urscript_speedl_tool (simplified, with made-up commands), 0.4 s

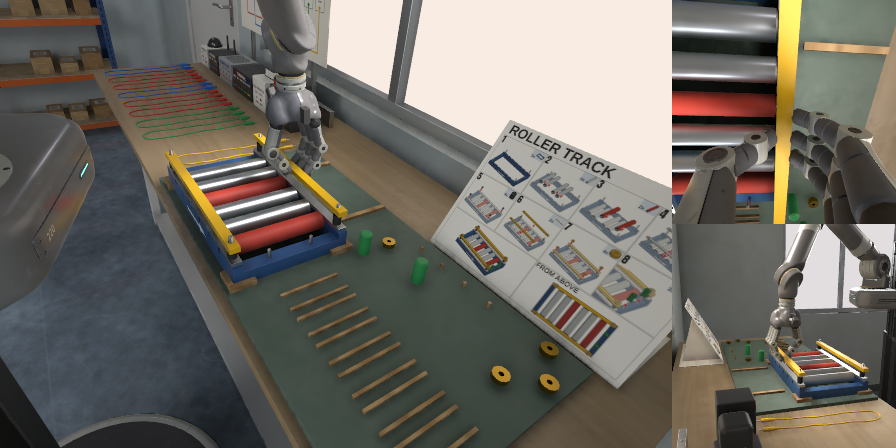R -62 432 826, 5 100 2, 84 -5 54, 14, tips 0 -20 175, 30 17 178, 0 17 178, -30 17 178. Base. Camera 1363, 5 58 81, 100 -8 0

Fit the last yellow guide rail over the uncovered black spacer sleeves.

speedl(in_tool([-0.002, -0.002, 0.009, 0.00, 0.00, 0.00]), a=5)
rq_move(255)
set_thumb([0.000, 0.000, 0.000])
set_index([0.000, 0.000, 0.000])
set_middle([0.000, 0.000, 0.000])
set_ring([0.000, 0.000, 0.000])
set_base([0.000, 0.000, 0.000])
